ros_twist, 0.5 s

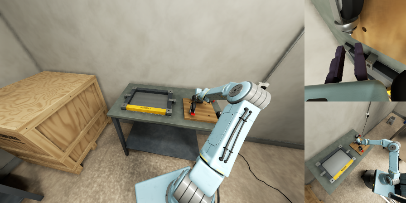R 616 -383 64, 69 -10 -72, -66 31 -68, 19. Camera 23 162 618, 75 -20 -63, -26 -96 0

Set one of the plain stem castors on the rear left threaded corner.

twist: {linear: {x: -0.039, y: -0.039, z: 0.041}, angular: {x: 0.40, y: 0.41, z: -0.28}}
gripper: {position: 0.058}
